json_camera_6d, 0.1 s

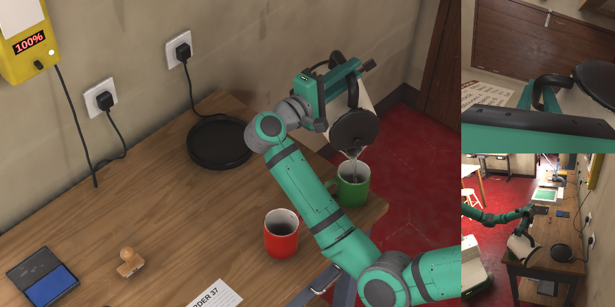R 274 -187 1488, 74 -53 41, 14 72 68, 23. Camera 1303, -4 -67 -74
{"arm": {"position": [0.274, -0.187, 1.488], "rotation": [0.652, 0.445, -0.614, 0.143, 0.724, 0.675], "gripper": 0.023}}

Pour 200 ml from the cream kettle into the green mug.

{"arm": {"position": [0.274, -0.189, 1.486], "rotation": [0.650, 0.463, -0.602, 0.140, 0.706, 0.694], "gripper": 0.001}}
